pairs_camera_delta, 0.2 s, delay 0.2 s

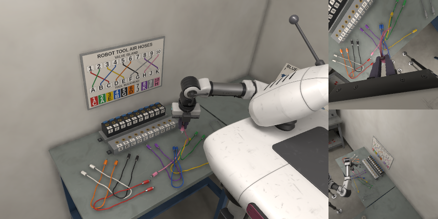R 79 70 1145, -8 68 73, 100 2 9, 12. Base. Camera 1025, 6 -80 -60

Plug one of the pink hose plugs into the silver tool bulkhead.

position x=+25 y=-107 z=-58 rotation rx=+17.3 ry=-12.8 rz=-6.5 grip=-12 | base forward=+0 left=+0 turn_left=+0.0
